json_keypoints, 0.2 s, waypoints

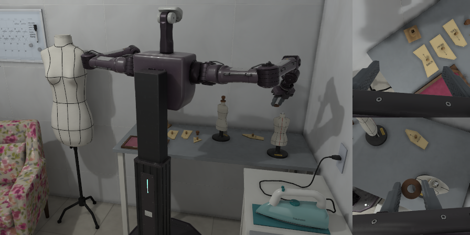R 394 -524 331, 38 32 -87, 65 -76 0, 35. L 400 331 318, 35 -15 -92, -43 -90 -1, 110. Base. Camera -1283 -713 816, 84 42 -34, 44 -90 0
{"right": {"points": [348.6, -562.5, 434.9, 376.0, -503.0, 330.7, 411.6, -544.8, 330.7]}, "left": {"points": [358.2, 348.8, 429.1, 372.2, 271.8, 317.3, 428.0, 389.2, 319.1]}, "base": [0.0, 0.0, 0.000]}

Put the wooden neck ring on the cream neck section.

{"right": {"points": [344.7, -592.3, 421.1, 373.7, -535.0, 316.7, 406.1, -573.2, 316.8]}, "left": {"points": [358.8, 348.4, 429.2, 372.8, 271.5, 317.4, 428.6, 388.9, 319.2]}, "base": [-0.1, 0.0, 0.000]}
